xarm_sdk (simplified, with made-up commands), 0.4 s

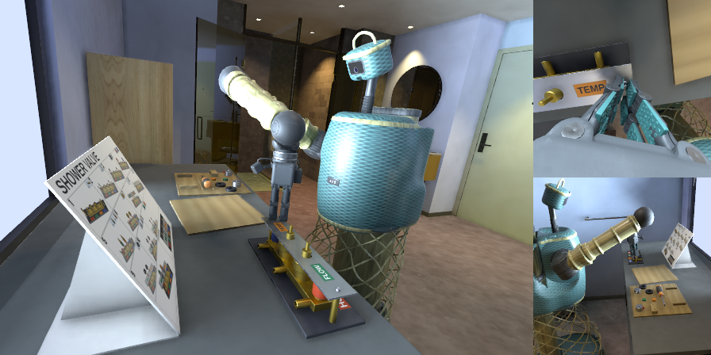R 623 157 89, 0 0 -100, -67 -74 0, 7. Base. Camera 1075 663 364, -60 -76 -25, -80 60 9
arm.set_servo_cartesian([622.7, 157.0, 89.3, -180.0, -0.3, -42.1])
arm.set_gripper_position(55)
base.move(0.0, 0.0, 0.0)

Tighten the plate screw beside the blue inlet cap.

arm.set_servo_cartesian([633.1, 163.0, 87.0, -180.0, -0.4, -93.4])
arm.set_gripper_position(0)
